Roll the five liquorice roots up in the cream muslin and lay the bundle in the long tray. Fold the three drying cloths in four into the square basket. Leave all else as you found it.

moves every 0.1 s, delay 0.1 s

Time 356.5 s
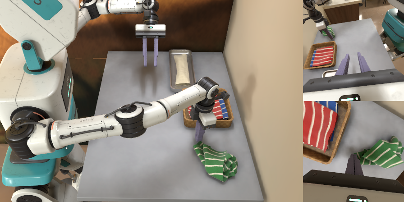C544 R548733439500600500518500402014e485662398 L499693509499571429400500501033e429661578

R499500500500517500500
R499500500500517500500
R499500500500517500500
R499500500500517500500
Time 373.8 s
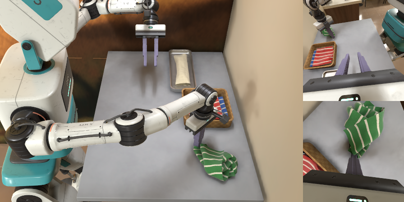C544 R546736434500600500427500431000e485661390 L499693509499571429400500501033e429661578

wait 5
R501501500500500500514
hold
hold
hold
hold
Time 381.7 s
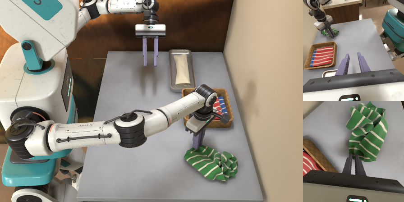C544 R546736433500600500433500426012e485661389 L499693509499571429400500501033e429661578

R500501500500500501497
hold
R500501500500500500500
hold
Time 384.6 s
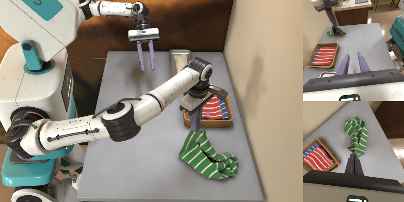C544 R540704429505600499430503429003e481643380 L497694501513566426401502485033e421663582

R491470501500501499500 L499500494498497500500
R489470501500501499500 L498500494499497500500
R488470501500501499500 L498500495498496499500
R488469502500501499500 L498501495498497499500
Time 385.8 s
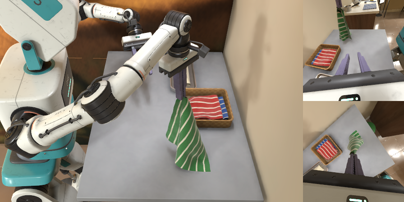C544 R524667432510599498427506432003e471625380 L494694494524559423404502471033e414665584

R485480506499501499500 L499500495498498500500
R485481507 L499500496498498500500
R485482507500501499500 L499500496498497499500
R485483507e488486504 L498501496
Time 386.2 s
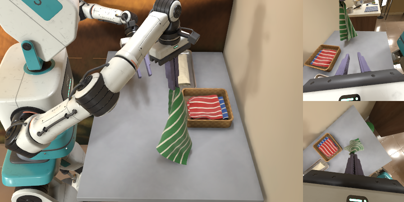C544 R518659434512599497426506433003e468620382 L494694492527557422405501468033e413666584

R485484507e485484505 L498501496498498500500
R486484507e487488505 L499500496
R487485507500501499500 L499500497498499500500
R488487506 L499500496499499500500
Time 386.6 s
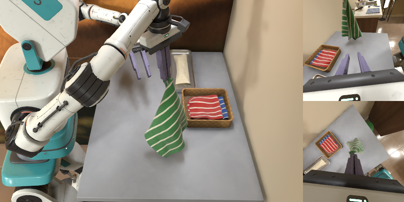C544 R511651438513599497426507433003e461613384 L493695490529555421406500465033e411666585

R489489505 L499500497499499500500
R490490504 L500500497499499500500
R492492504500501500500e492494503 L500500498499499500500
hold
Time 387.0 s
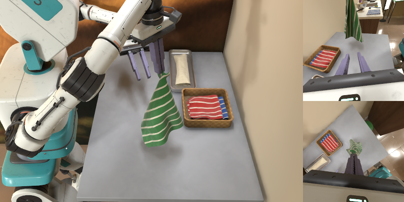C544 R507647440513599496426507434003e460612386 L493695489530554421407500464033e411666585

R499499501
L500500500
hold
hold
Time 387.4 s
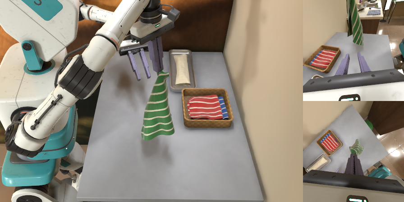C544 R506646440513599496425507434003e458610387 L493695489531553421407500464033e410666585

hold
hold
hold
hold
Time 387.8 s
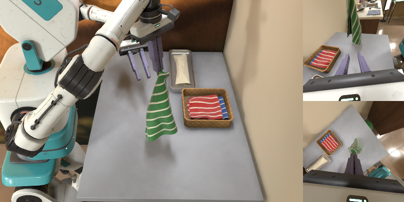C544 R506646440513599496425508434003e458610387 L493695489531553421407500464033e410666585

hold
hold
hold
hold
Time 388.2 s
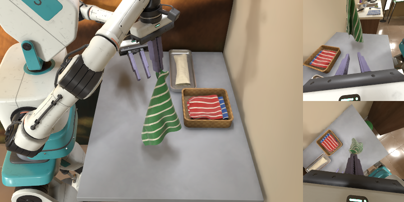C544 R506646440513599496425508434003e458610386 L493695489531553421407500464033e410666585

hold
hold
hold
hold
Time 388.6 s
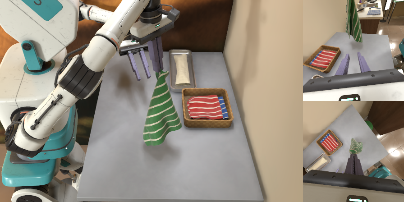C544 R506646440513599496425508434003e458610386 L493695489531553421407500464033e410666585

hold
hold
hold
hold
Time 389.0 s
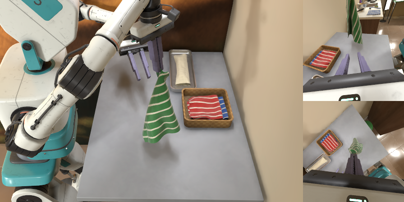C544 R506646440513599496425508434003e458610386 L493695489531553421407500464033e410666585

hold
hold
hold
hold
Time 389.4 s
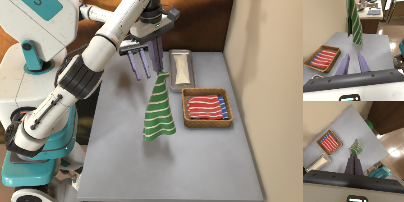C544 R506646440513599496425508434003e458610386 L493695489531553421407500464033e410666585

hold
hold
hold
hold
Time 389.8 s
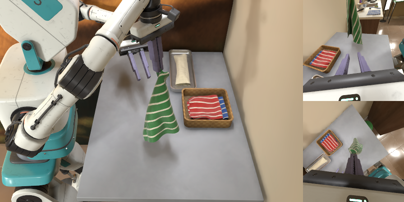C544 R506646440513599496425508434003e458610386 L493695489531553421407500464033e410666585

hold
hold
hold
hold
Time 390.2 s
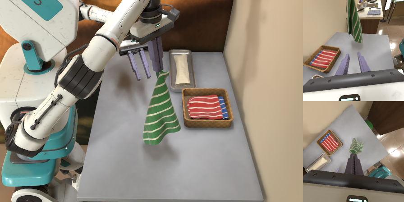C544 R506646440513599496425508434003e458610386 L493695489531553421407500464033e410666585

hold
hold
hold
hold
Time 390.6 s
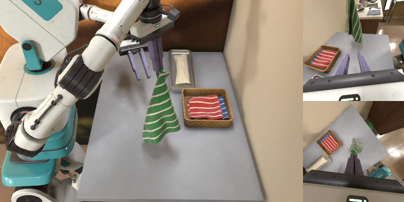C544 R506646440513599496425508434003e458610386 L493695489531553421407500464033e410666585

hold
hold
hold
hold
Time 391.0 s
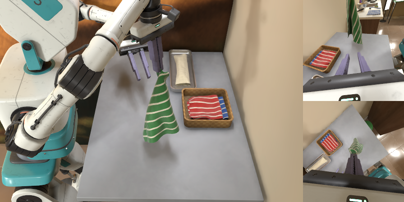C544 R506646440513599496425508434003e458610386 L493695489531553421407500464033e410666585

hold
hold
hold
hold
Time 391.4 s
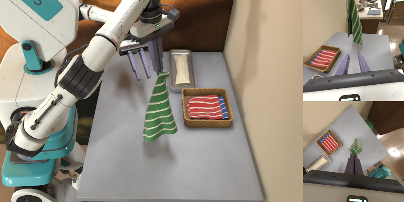C544 R506646440513599496425508434003e458610386 L493695489531553421407500464033e410666585

hold
hold
hold
hold
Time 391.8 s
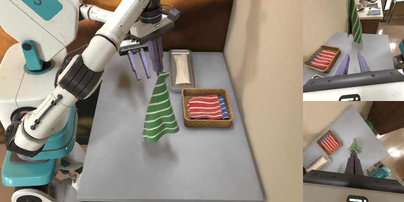C544 R506646440513599496425508434003e458610386 L493695489531553421407500464033e410666585

hold
hold
hold
hold
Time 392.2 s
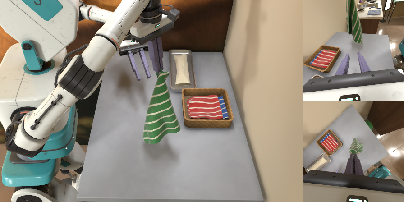C544 R506646440513599496425508434003e458610386 L493695489531553421407500464033e410666585

hold
hold
hold
hold
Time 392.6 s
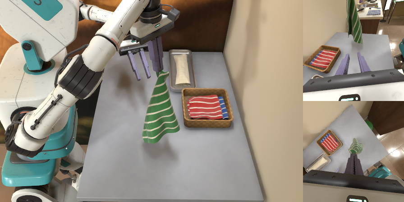C544 R506646440513599496425508434003e458610386 L493695489531553421407500464033e410666585

hold
hold
hold
hold
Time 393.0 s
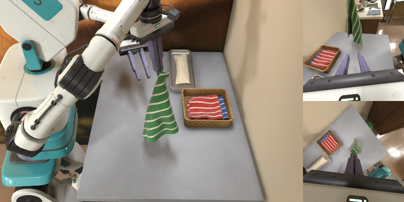C544 R506646440513599496425508434003e458610386 L493695489531553421407500464033e410666585

hold
hold
hold
hold
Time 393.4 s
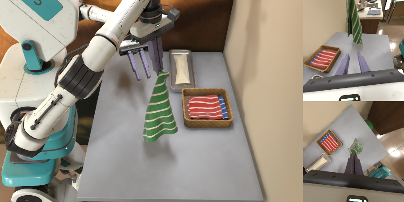C544 R506646440513599496425508434003e458610386 L493695489531553421407500464033e410666585

hold
hold
hold
hold
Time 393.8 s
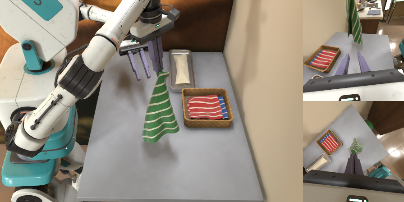C544 R506646440513599496425508434003e458610386 L493695489531553421407500464033e410666585

hold
hold
hold
hold
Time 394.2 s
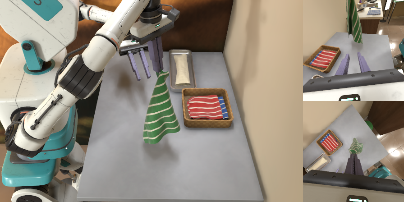C544 R506646440513599496425508434003e458610386 L493695489531553421407500464033e410666585

hold
hold
hold
hold
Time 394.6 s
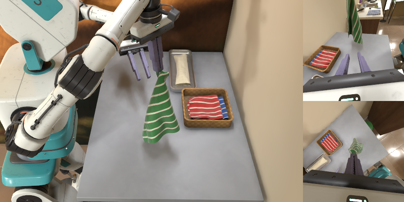C544 R506646440513599496425508434003e458610386 L493695489531553421407500464033e410666585

hold
hold
hold
hold
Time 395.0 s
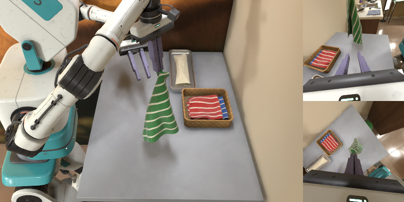C544 R506646440513599496425508434003e458610386 L493695489531553421407500464033e410666585

hold
hold
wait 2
L505499497
L510498494499502500500
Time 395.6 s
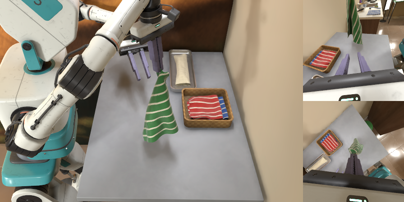C544 R506646440513599496425508434003e458610386 L493695489531553421407500464033e410666585

L513498493499503500500
L514497493499503500500
L516497493499503499500
L517497492499503499500e522495492
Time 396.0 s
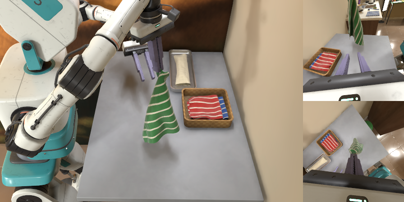C544 R506646440513599496425508434003e458610386 L498694486528552419406500467033e418666583

L517496491499504500500
L518496491499504500500
L518497490499504500500
L518496490499504499500
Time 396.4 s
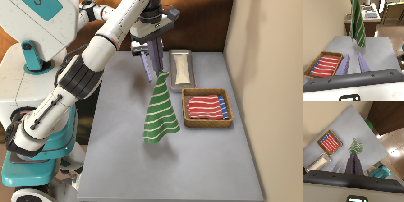C544 R506646440513599496425508434003e458610386 L506692482523551417404499473033e427665579

L517496490499504499500
L516497490499504500500
L516497489499504500500
L514498489499504499500
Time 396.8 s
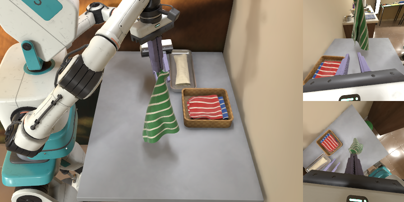C544 R506646440513599496425508434003e458610386 L514690477517549415402499480033e440665572

L511499489499504499500
L510499489499504500500
L508500488499504500500
L507501486499503499497
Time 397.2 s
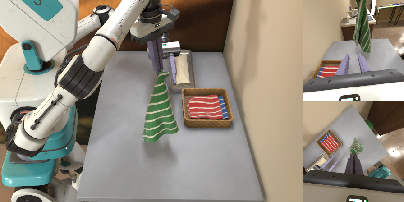C544 R506646440513599496425508434003e458610386 L518690473512548413401499486033e445665568

L506501485499503500497
L506501484499504500497
L505502483500504499500
L504502483500503499500
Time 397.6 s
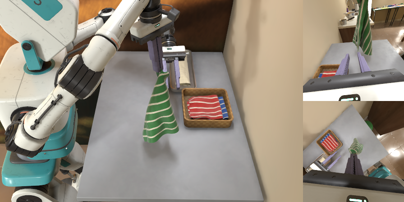C544 R506646440513599496425508434003e458610386 L521690466507547412400499492033e452667563

L504502483499503500500
L504502483499503500500e512500486
L504502484499503500500e510497487
L504502486e509501489
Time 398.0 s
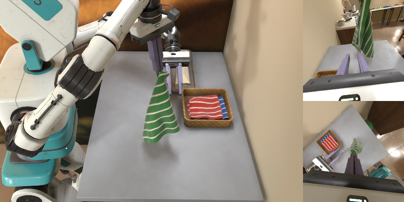C544 R506646440513599496425507434003e458610386 L523691459502546411400500497030e457667556

L503502489500502500500e507502490
L502501491
L501501495
L500500498499500500500
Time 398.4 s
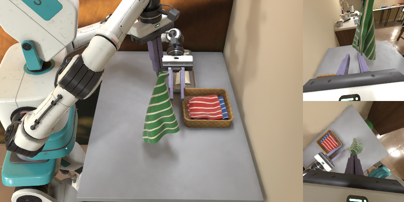C544 R506646440513599496425508434003e458611386 L524692454499546411400500501030e460667552

R500499500500500499500
hold
hold
hold
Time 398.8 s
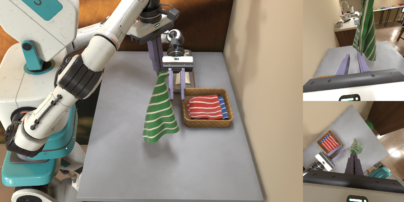C544 R506646440514599496425508434003e458610386 L524692453499545411400500501030e461668552

hold
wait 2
L499501497
L499503493
L499504490
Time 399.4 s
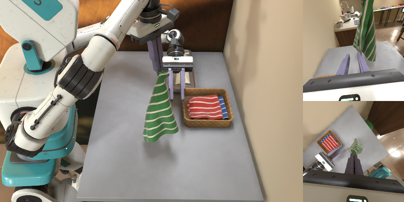C544 R506646440514599496425508434003e458610386 L524692453499545411400500500030e461668552

L498503490
L498503491
L498503491
L498503492
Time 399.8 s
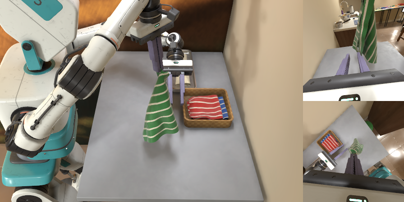C544 R506646440514599496425508434003e458610386 L523693448499545411400500501030e462668550

L497502494
L497502495
L496502496
L496502496
